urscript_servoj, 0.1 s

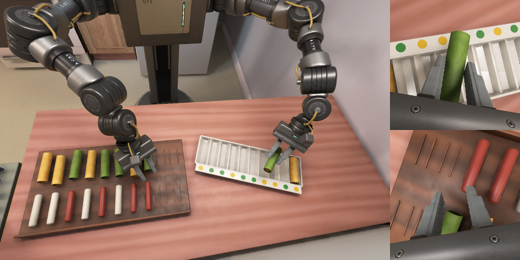R joints 107 19 -117 75 -47 6 -57, 725 -141 80, 44 24 -87, 48 -88 -1, 31. L joints 109 31 -125 59 -36 33 -89, 759 293 111, 40 -42 -82, -72 -69 1, 27. Torso joints 654. Base. Camera 932 -93 725, -46 19 -87, 21 97 10
servoj([1.8727, 0.3380, -2.0385, 1.3169, -0.8189, 0.1034, -0.9916]) # right
rq_move(184) # right
servoj([1.8977, 0.5405, -2.1879, 1.0378, -0.6254, 0.5714, -1.5477]) # left
rq_move(193) # left
set_torso([0.654])
set_base([0.000, 0.000, 0.0000])

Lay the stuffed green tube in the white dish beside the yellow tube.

servoj([1.8715, 0.3713, -2.0340, 1.3132, -0.9121, -0.0026, -0.7941]) # right
servoj([1.8956, 0.5548, -2.1734, 0.9765, -0.6892, 0.4571, -1.3981]) # left
rq_move(200) # left
set_base([0.000, 0.000, 0.0001])
